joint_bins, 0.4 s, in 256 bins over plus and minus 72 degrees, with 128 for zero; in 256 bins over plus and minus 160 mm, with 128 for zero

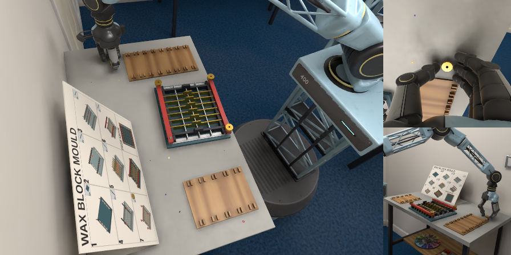R joints 31 60 -18 72 20 51 41, 688 -538 823, 0 0 -100, -6 -100 0, 30, tips 0 -29 176, 30 25 178, 0 25 178, -30 25 178. Torso joints 505. Camera 836 243 1610, -32 -40 -86, -88 46 11

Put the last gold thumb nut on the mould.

128 128 128 128 128 128 128 16 128 131 128 128 125 128 128 125 128 128 124 128 128
